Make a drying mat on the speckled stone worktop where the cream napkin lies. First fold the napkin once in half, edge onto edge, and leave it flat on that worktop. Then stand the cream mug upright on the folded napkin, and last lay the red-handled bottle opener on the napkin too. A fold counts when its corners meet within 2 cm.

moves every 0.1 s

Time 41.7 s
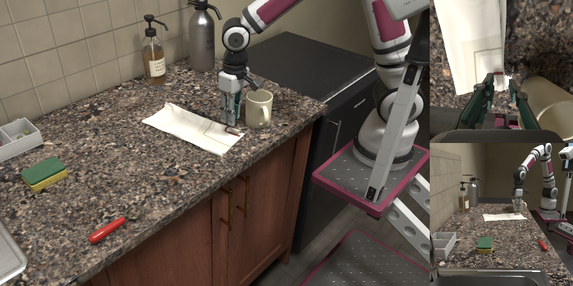C537 R511655486499600500561501579029e583544483

R512498491
hold
R501498499
hold
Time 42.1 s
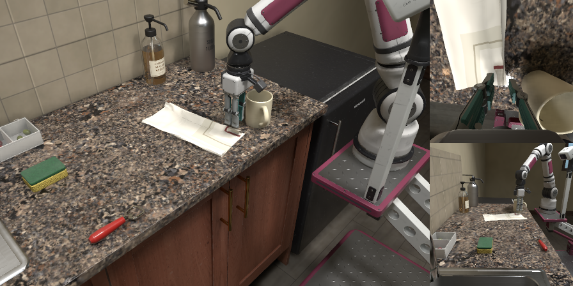C537 R513655485499600500561501579029e585543483

hold
hold
R500507499500500499507
R500516497
R500520497
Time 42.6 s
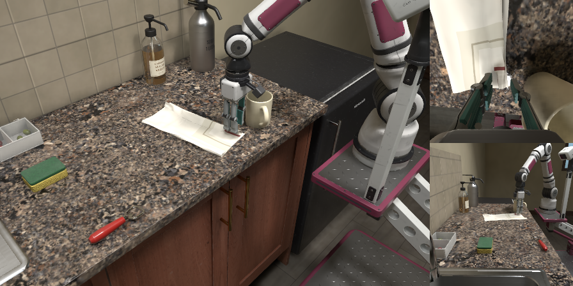C537 R512660484500600500561500579036e582544483

R501516499500500500492
R503509502
R504501504500500500482
R504498505
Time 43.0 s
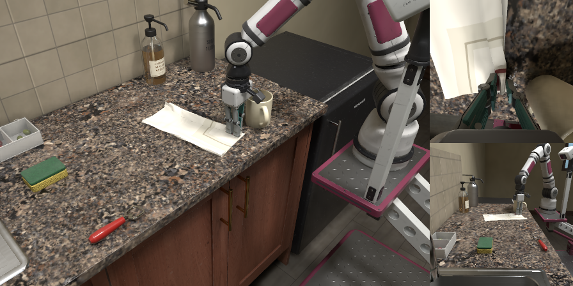C537 R513664485501600500561499579018e580546483

R504498504500500501482
R505498504
R505498504
R504498503
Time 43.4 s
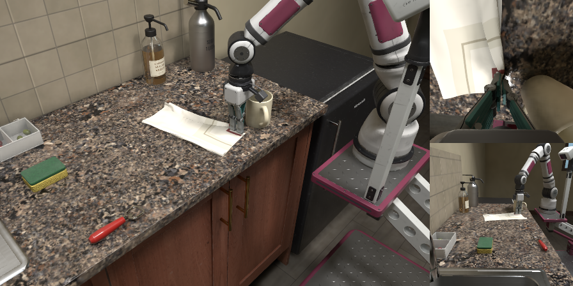C537 R515664487500600500561500580002e581545484

R503498502
hold
hold
hold
R496492497
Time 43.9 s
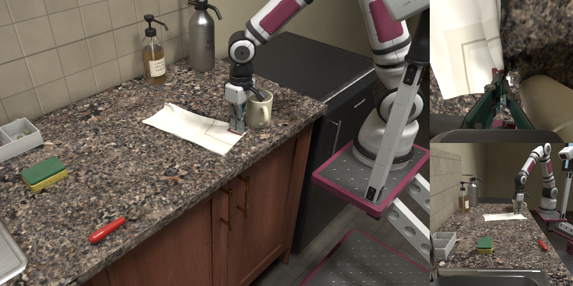C537 R515664487500600500561500579002e581545484

R491485493
R485479488
R481474485
R478473484
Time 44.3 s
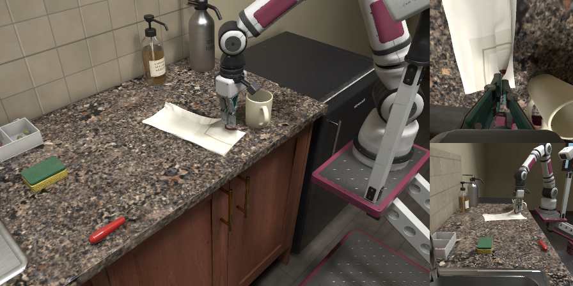C537 R507654482500600500561500579002e581545482

R475475483
R473477482
R474479482
R474480482
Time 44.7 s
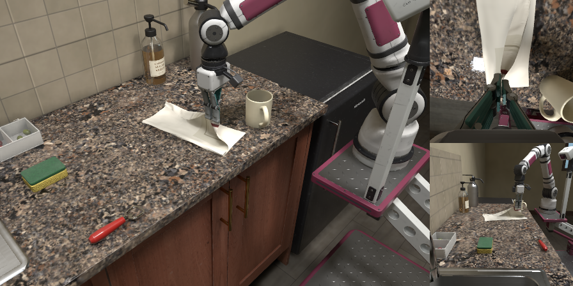C537 R495645474501600500561500579002e576547480

R475481484
R480485487
R486489491
R494494495
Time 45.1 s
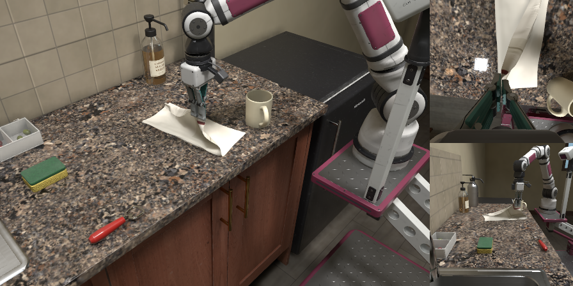C537 R487640469500600500561500580002e570551478

R499497498
R501498500
hold
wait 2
R508499503
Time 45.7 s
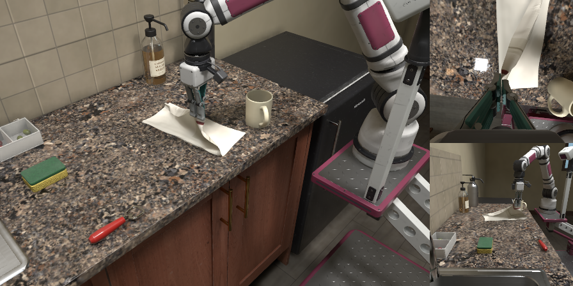C537 R487640469500600500561500580002e570551478

R515501507
R522503510
R526504512
R526506512
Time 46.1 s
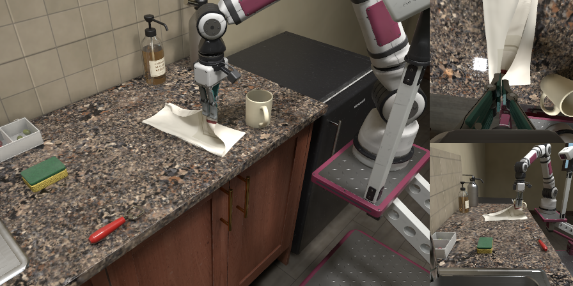C537 R496642474500600500561500580002e576547480

R524508510
R519508507
R515506506
R509502503
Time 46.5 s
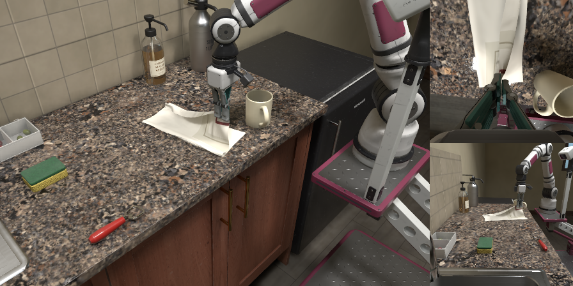C537 R504646477500600500561500580002e581545480

hold
R501498500
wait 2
R505497495
R508495491
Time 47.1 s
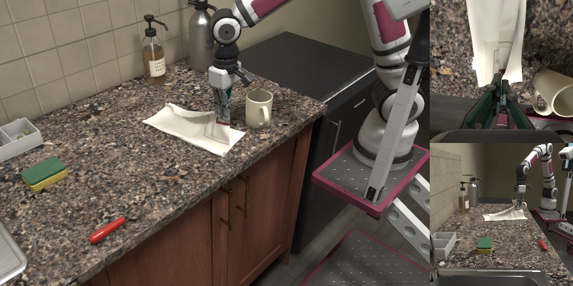C537 R504646476500600500561500579002e582544480

R506495493
hold
hold
hold
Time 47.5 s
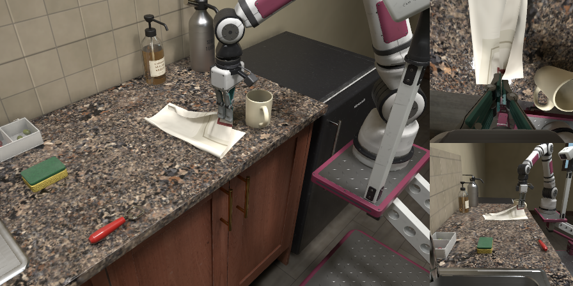C537 R506645474500600500561500579002e584544480

R502500500
R506507504
R509515508
R511520510
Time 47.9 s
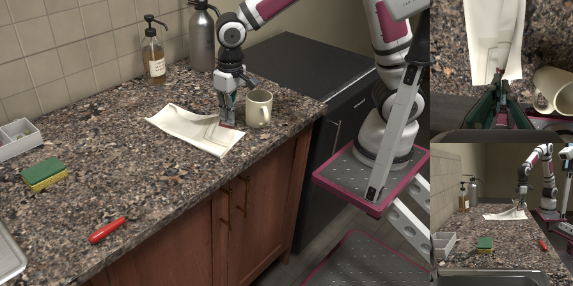C537 R507649476500600500561500580002e583544480

R512522510
R512521510
R510518508
R508516506
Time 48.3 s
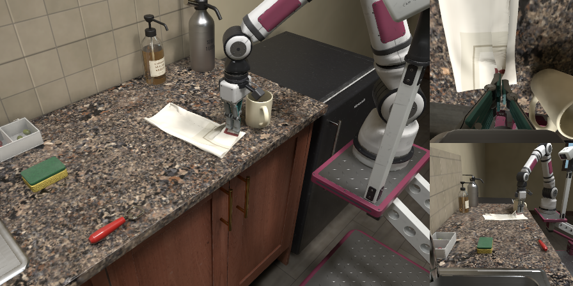C537 R512659480500600500561500580002e582545482

R508513506500500500512
R507507505
R505501504500500500518
R504498504
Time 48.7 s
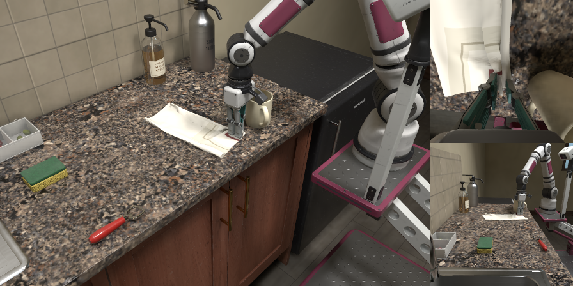C537 R514663483500600500561500579024e581545483

R504497504
R503497503
R502498501
hold
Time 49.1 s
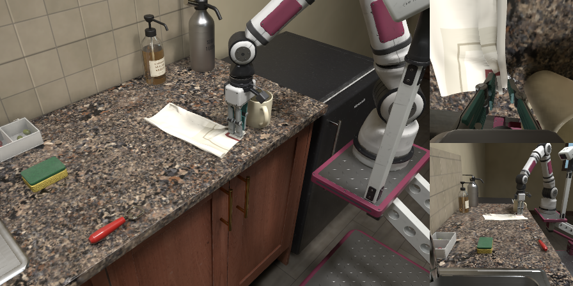C537 R515663484500600500561500579025e582545483

hold
hold
R501490500
R498482499500500501489
R486482497
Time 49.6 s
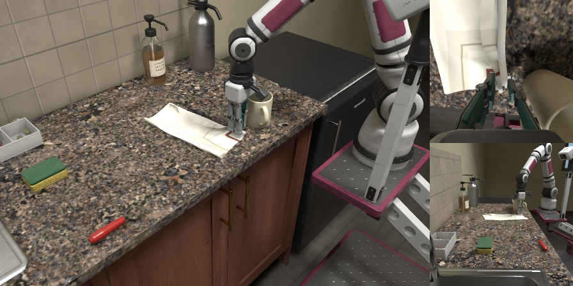C537 R514660484500600500561500579023e584544483

R473488495500500500484
R468496495
R471502495500500500495
R479507497
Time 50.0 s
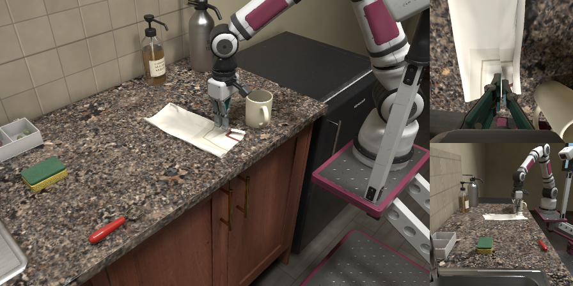C537 R502658482500600500561500579000e575548483

R488509499
R495506500
hold
hold
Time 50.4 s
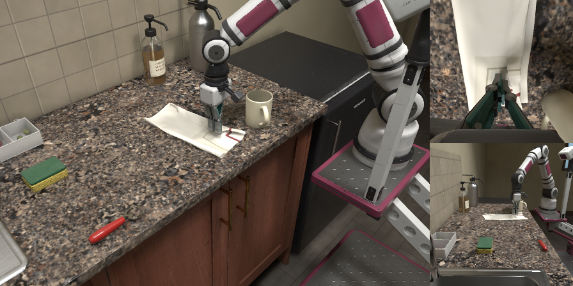C537 R498661481500600500561500579000e571550483

hold
R503503501
R506508502
R510506508
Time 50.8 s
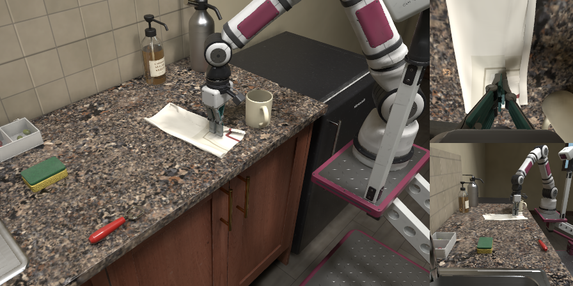C537 R500664482500600500561500580000e571550483

R515501514
R518498518
R518497519
R517497520
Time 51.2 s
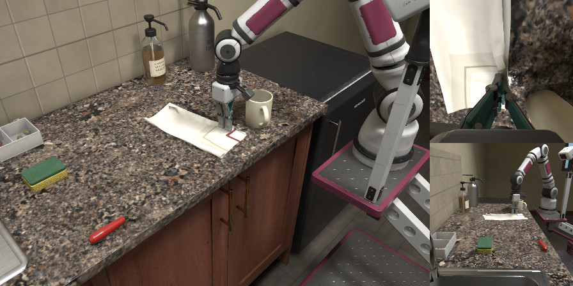C537 R507664490500600500561500579000e575548486

R516495518
R510488513
R500481508
R485481501
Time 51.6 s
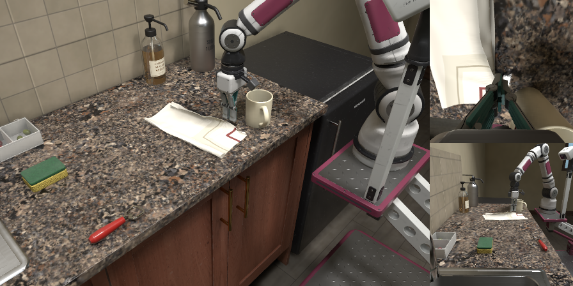C537 R508658495500600500561501579000e580546487

R470484495
R459492491
R453498489
R459504490
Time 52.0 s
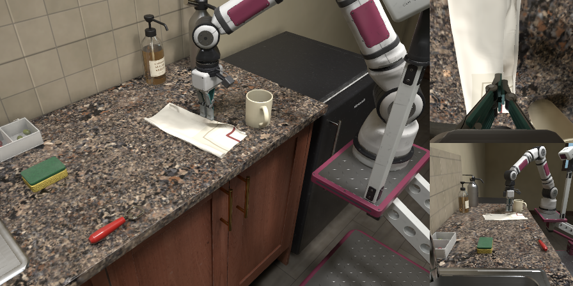C537 R490656491500600500561500579000e569552487

R469507493
R481509497
R491509499
R498504500
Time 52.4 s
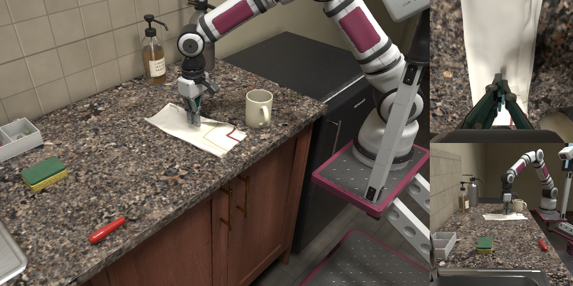C537 R482661490500600500561500580000e560558487

R501500500
hold
hold
R503504505
R506509510
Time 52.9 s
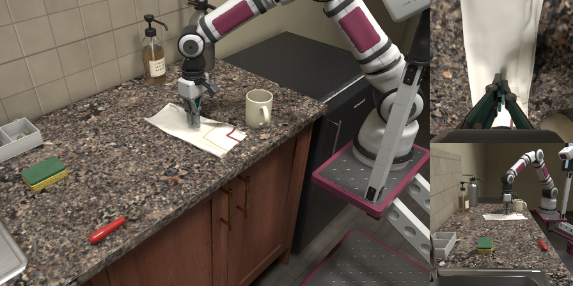C537 R482662491500600500561500580000e560558487

R509506514
R512500516
R515498518
R516498519
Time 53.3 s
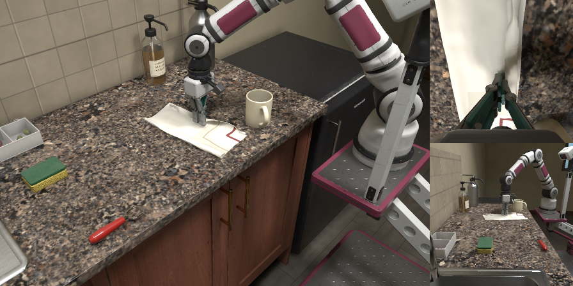C537 R487664498500600500561500580000e562557490

R517498520
R517498520
R516498519
R514495518
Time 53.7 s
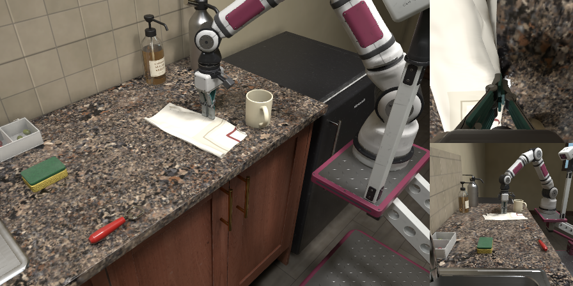C537 R494664506500600500561501580000e566555494

R508487514
R500480509
R482479502
R464482497
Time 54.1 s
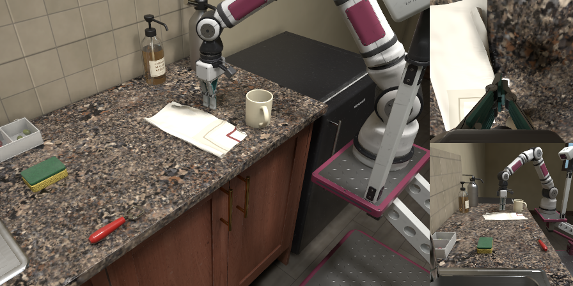C537 R492657511499600500561501579000e568554495

R452490495
R449497495501500500500
R450504495
R459509497
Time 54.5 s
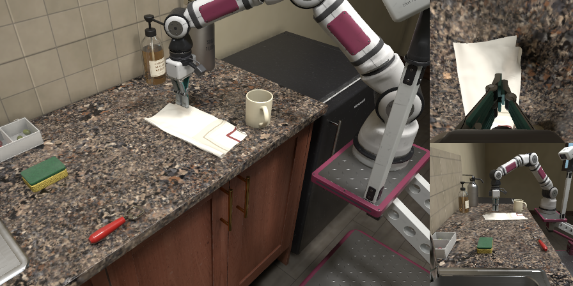C537 R470656508500600500560499580000e552567495

R472511499
R486511499
R495506499
hold
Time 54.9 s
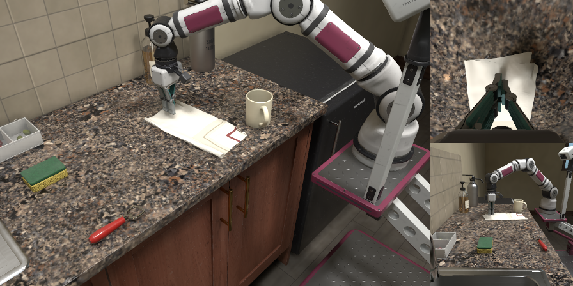C537 R462661508500600500560499580000e545575495

hold
hold
R505493510500500500514
R508489521500500500530
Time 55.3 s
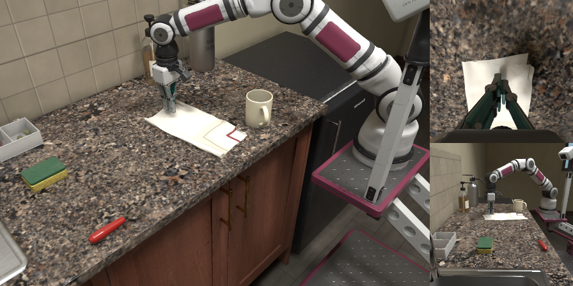C537 R463660511500600501560499580007e546575496

R510490529
R510495531
R509500527
R506505518
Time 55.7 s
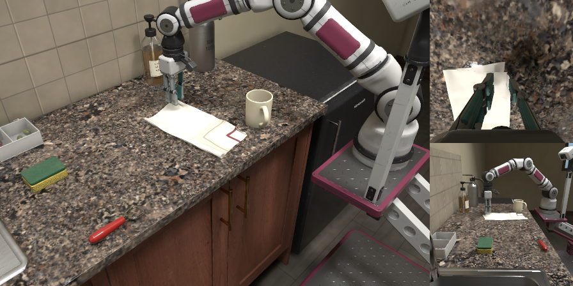C537 R466659523500600500560500580030e548574502

R504509510
R503511504
R501507500
R501503500500500500491
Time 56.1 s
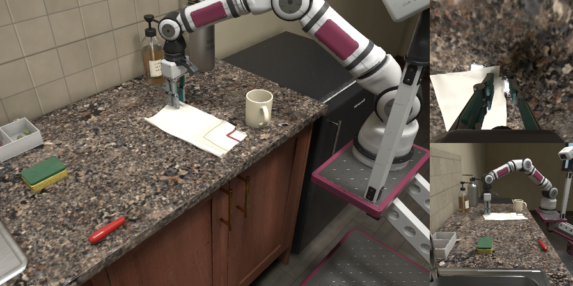C537 R466664525500600500560500580030e547575503

R501501499
R500499499500500500486
R500498498
R500498499500500501489
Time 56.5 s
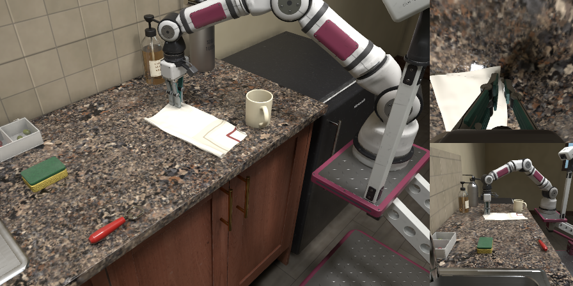C537 R466664524500600500560500580009e547576503

R501498499
R501497499500500500500
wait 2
R501498500
hold
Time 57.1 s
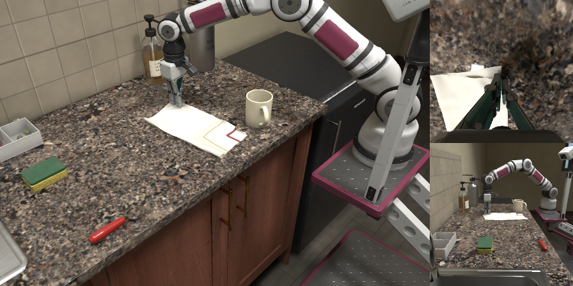C537 R466664524500600500560500580002e547576503

hold
R498492497
R495485494
R493481491
R492481491
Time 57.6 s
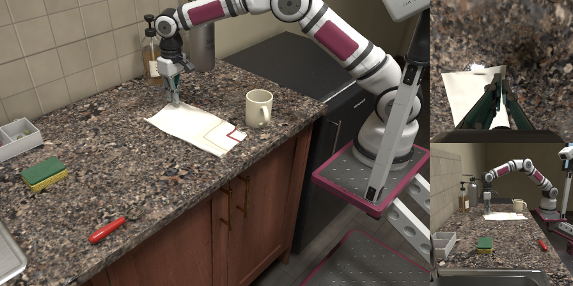C537 R463659522500600500560500580002e546576501

R491482491
R491483491
R491485491
R493488493
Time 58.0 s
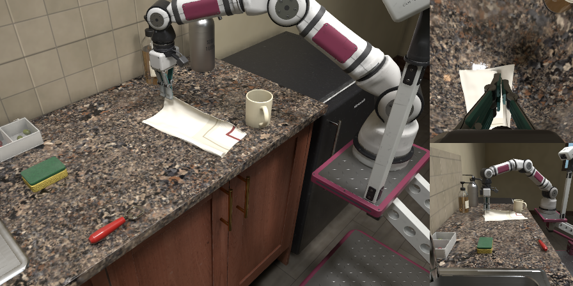C537 R459653518500600500560500580002e544578499

R497493496
hold
hold
R501502503
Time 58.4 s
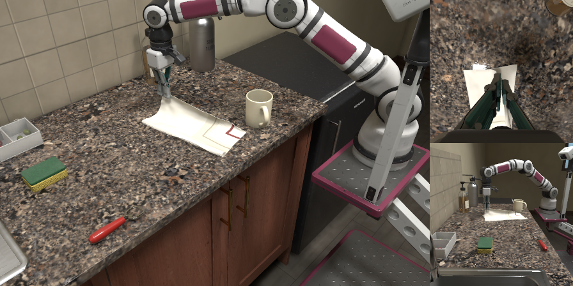C537 R458652517500600500560500580002e543579499

R501507506
R502514509
R503519512
R505519512
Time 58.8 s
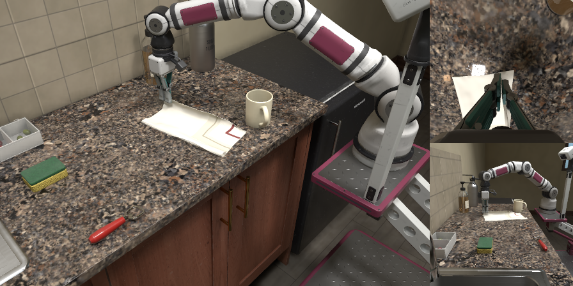C537 R458659521500600500560500580002e542581501

R505516510
R503509506
R503504503500500500518
R504499503
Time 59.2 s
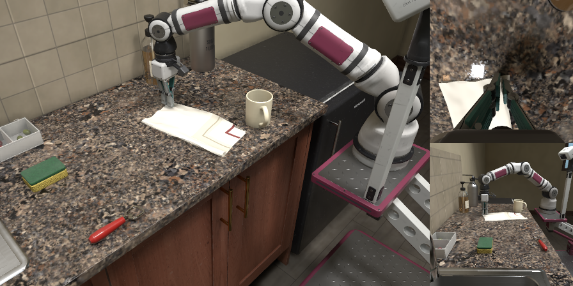C537 R459664524500600500560500580011e542582503

R505498505500500500528
R506497507
R507498507
R510498509
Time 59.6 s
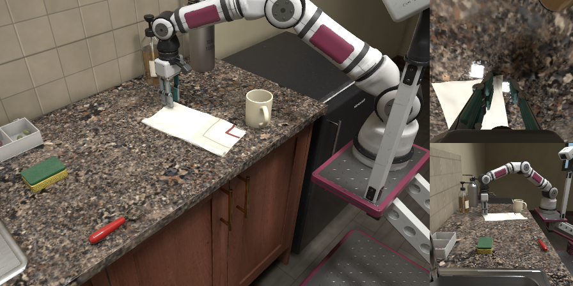C537 R462664527500600500560500580032e544581504

R511497510
R510494508
R508490503
R508484496
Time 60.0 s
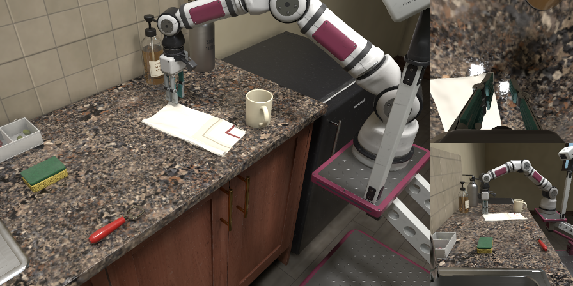C537 R465661529500600500560500580032e546577505

R508480490
R507482487
R506488488
R504493493
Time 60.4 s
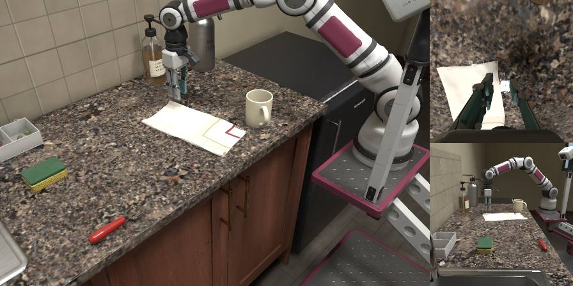C537 R468655525500600500560500580032e550572503

R502496497
hold
R501498500
R503498500500500500505
R509495497500501500500
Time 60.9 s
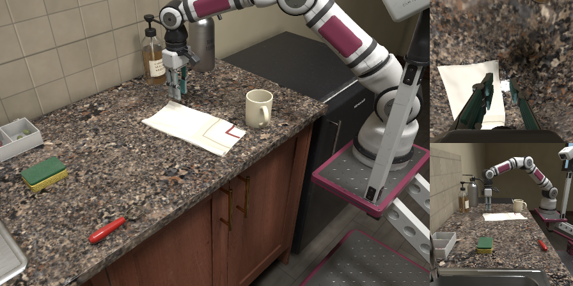C537 R468655524500600500560500580035e550571502

R517492493500502501513
R528489488500503501500
R537486485500503500513
R541484483500504500500
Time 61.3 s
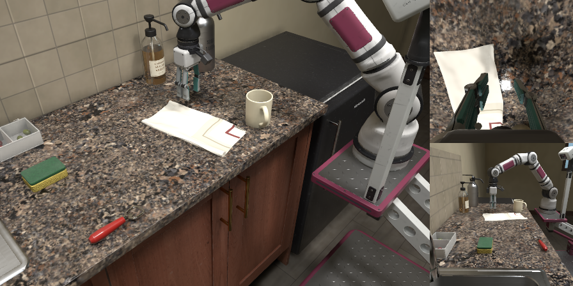C537 R479652520499600500563500577059e560561499

R545483482500505500514
R545483482500505499500
R544484482500504499514
R544484482500504499500
